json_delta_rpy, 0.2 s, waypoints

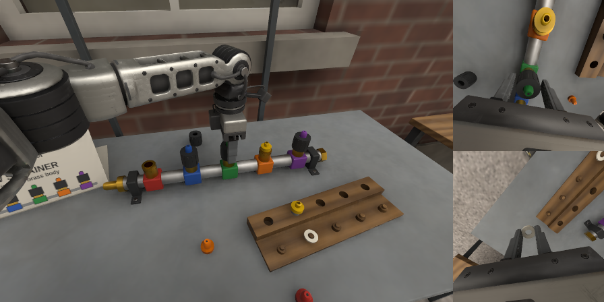R 320 -460 990, 0 0 -100, 41 91 0, 25. L 509 -43 920, 0 0 -100, -99 -12 0, 52. Base. Camera 124 -6 1248, 76 -6 -65, -8 -100 0

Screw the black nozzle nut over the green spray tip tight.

{"right": {"position": {"x": 0.0, "y": 0.0, "z": 0.2}, "grip": 0.21}, "left": {"position": {"x": -0.3, "y": -0.1, "z": 0.5}, "rotation": {"roll": 0.0, "pitch": 0.1, "yaw": 28.5}}}
